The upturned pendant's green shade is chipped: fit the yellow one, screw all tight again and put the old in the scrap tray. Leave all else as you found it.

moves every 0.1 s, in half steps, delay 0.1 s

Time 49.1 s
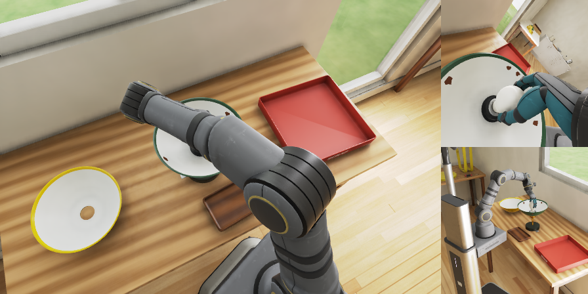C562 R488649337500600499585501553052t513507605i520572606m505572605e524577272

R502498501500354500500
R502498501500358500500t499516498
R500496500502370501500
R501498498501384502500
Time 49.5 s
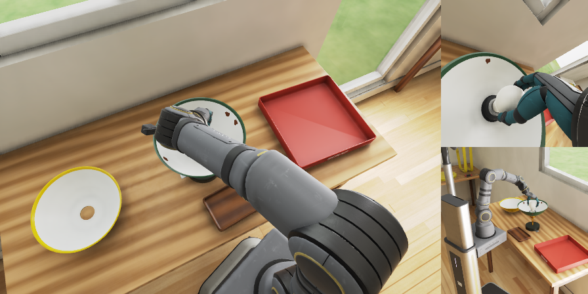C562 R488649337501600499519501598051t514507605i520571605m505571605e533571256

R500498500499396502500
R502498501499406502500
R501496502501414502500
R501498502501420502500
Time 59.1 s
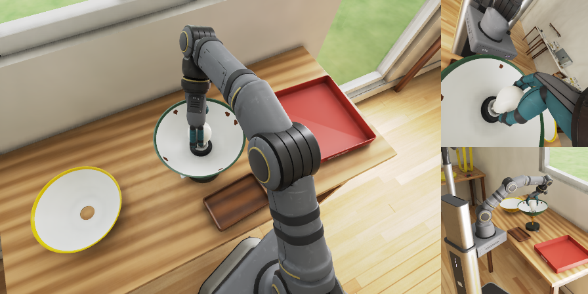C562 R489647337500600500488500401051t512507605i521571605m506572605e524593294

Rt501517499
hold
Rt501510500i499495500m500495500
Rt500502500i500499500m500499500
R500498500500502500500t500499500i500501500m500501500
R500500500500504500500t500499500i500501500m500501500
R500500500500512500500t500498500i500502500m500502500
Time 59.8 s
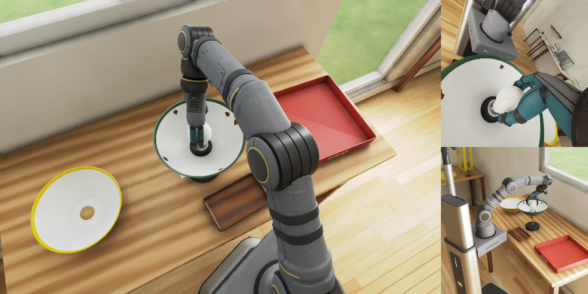C562 R489647337500600500487500401055t512505605i521572605m506573605e524593294

R500500500500526500500t500498500i500503500m500503500
R500498500500550500500t500493500i500507500m500507500
R500498500500586500500t500494500i499506500m500505500
R500498500500616500500
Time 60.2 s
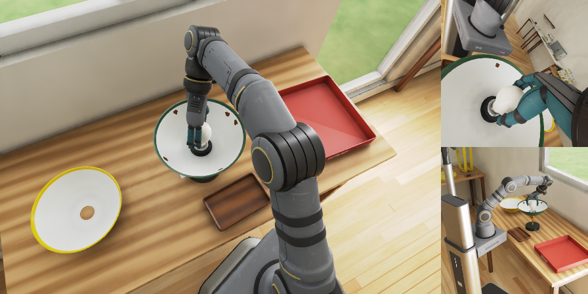C562 R488647337500600500463500407066t512500605i521578606m506579606e527590292

R502498501500636500500t501499500
R502498501499644502500
R502498501501646502500
R502498501502646501500
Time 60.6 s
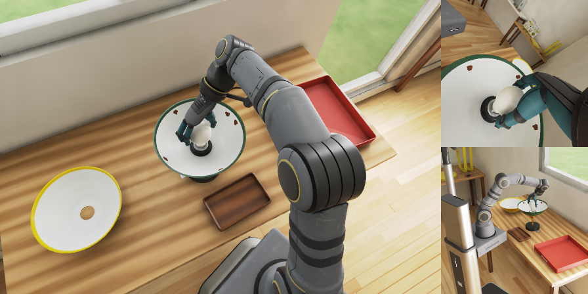C562 R488647337500600500408500462068t513499605i520579605m506579606e533578278

R500500500500644500500
R500500500500642500500
R502500501500634500500
R502498501502626501500
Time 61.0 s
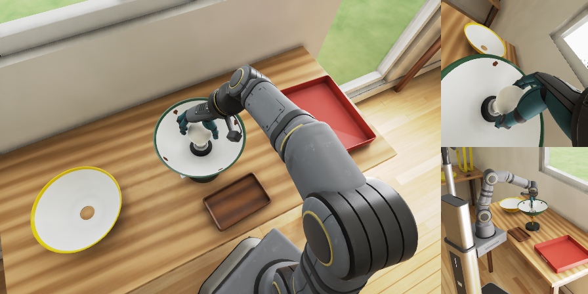C562 R489648337501600499414501551068t513499605i520579605m506579606e536572260

R500498500502610501500
R498498501502598501500
R496498501502586501500
R496498501502584501500
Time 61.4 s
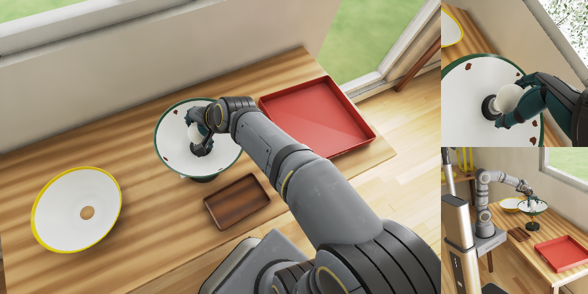C562 R489648337500600499450501586068t513499605i520579605m506579606e536570251

R498498501502586501500
R499498504502592501500
R500498506502600499500
R498498506502616499500
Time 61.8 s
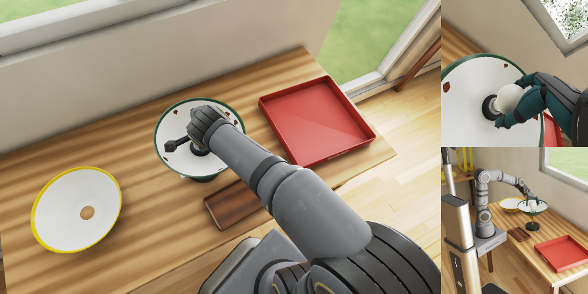C562 R489648336500600498499502600068t513499605i520579605m506579606e535571252

R501498504502632499500
R499498504502642499500
R499498502502646499500
R499500502501646498500
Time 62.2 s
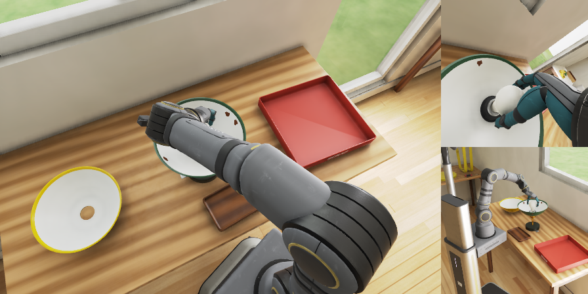C562 R488647337499600500569501572068t513499605i520579605m506579606e528574267

R502502501499646498500
R501502498499646498500
R501502498498638499500
R501502498498618499500
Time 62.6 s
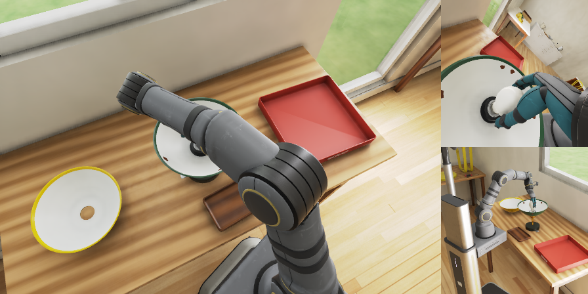C562 R489647337500600501600500497068t513499605i520579605m506579606e517584282

R500500500498588499500
R500500500498550499500
hold
R500500500500506500500
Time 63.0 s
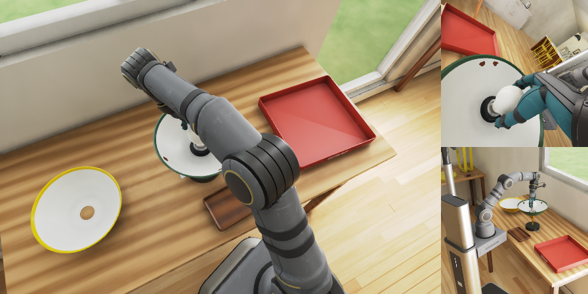C562 R488647337500600500591500459068t513499605i520579605m506579606e515590287

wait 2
Ri500499500m500499500
R502498501500496500500t500506500i500493500m500493500
R502498501500482500500t500511500i500489500m500488500e509492498
R502498501500462500500i500489500m500488500
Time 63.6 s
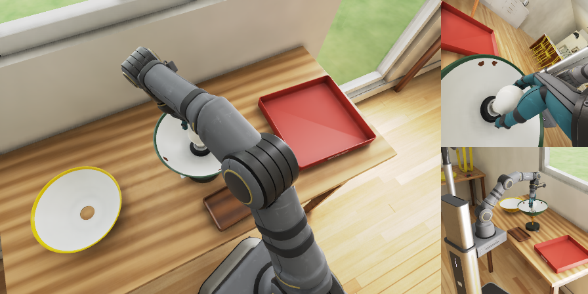C562 R489647337500600500591500459062t513501605i520576605m506576606e515590287

R500498500500426500500t500510500i500496500m500495500
R499498502500394500500t500501500i500499500m500499499
R499498502500370500500t500508500i500497500m500496499
R500498500500360500500t500514499i499493499m499492498
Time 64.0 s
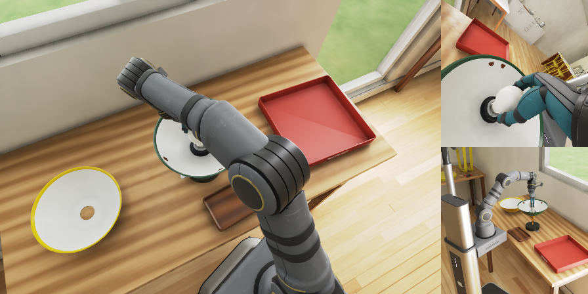C562 R489647337500600500600500502054t513505605i520572605m506572606e519582280

R500498500500358500500t500515499i499492499
R500496500500358500500t501516498i499491499m500490498
R500496500500358500500t500516499
R501496498500360500500
